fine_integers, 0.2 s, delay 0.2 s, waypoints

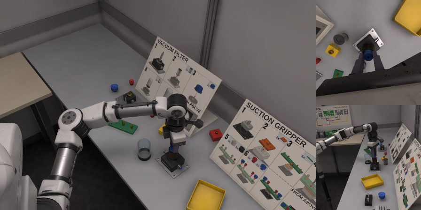R 697 250 120, 1 -1 -100, -4 -100 1, 26. Camera 447 -354 1010, 20 67 -71, 96 -28 1
69742,24981,12032,31324,-662,117,2586

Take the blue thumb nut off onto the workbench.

69701,24962,11984,30854,5569,138,0
